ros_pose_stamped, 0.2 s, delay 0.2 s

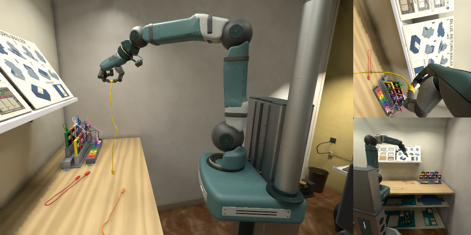R 544 -171 489, 20 -55 -81, 94 35 0, 4, tips 17 33 106, 18 60 107, 7 45 62. Base. Camera 232 607 501, 2 -98 -20, -100 -3 3
pose: {position: {x: 0.5440, y: -0.1707, z: 0.4894}, orientation: {x: 0.543, y: 0.781, z: -0.177, w: 0.253}}
gripper: {position: 0.0044}
thumb: {thumb_x: 0.0173, thumb_y: 0.0329, thumb_z: 0.1064}
index: {index_x: 0.0181, index_y: 0.0599, index_z: 0.1074}
middle: {middle_x: 0.0066, middle_y: 0.0448, middle_z: 0.0624}
base: {forward: 0.0000, left: 0.0000, turn_left: 0.000}

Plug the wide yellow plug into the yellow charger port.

pose: {position: {x: 0.5653, y: -0.2325, z: 0.4874}, orientation: {x: 0.580, y: 0.755, z: -0.189, w: 0.243}}
gripper: {position: 0.0000}
thumb: {thumb_x: 0.0174, thumb_y: 0.0389, thumb_z: 0.1037}
index: {index_x: 0.0202, index_y: 0.0529, index_z: 0.1034}
middle: {middle_x: 0.0066, middle_y: 0.0449, middle_z: 0.0623}
